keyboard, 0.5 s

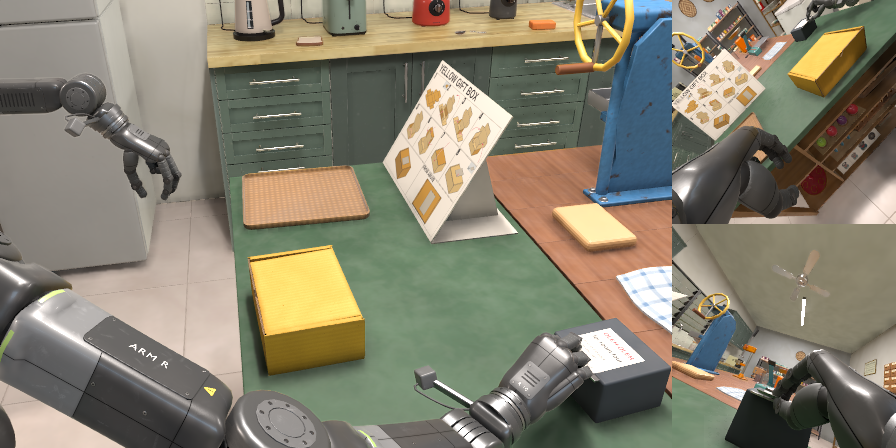R 300 604 683, 64 44 63, 46 -88 14, 0, tips 16 40 123, 23 51 125, 7 53 125, -10 40 65, -21 39 58. L -378 549 1129, 0 100 0, -100 0 5, 30, tips 15 -24 124, 24 -69 125, 6 -69 126, -10 -40 66, -21 -39 60. Base. Camera 688, -1 49 87, 100 3 0

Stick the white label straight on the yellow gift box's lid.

R> d8 r45 w2 i2 l8 thumb 1 6 -4 index -3 -6 -4 middle 0 -2 -2 ring 0 0 -4 little -1 1 -3
